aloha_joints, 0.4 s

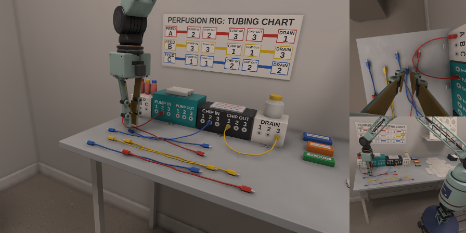R joints 25 55 82 0 43 -11, 853 -388 53, -1 0 -100, -24 -97 0, 19. Torso joints 164. Base. Camera 358 259 343, 42 -85 -32, -89 -46 6
[0.438, 0.963, 1.432, -0.006, 0.750, -0.188, 0.11, 0.164, 0.000, 0.000, 0.000]

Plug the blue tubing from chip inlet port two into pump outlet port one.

[0.441, 0.964, 1.463, -0.004, 0.716, -0.194, 0.15, 0.164, 0.000, 0.000, 0.000]
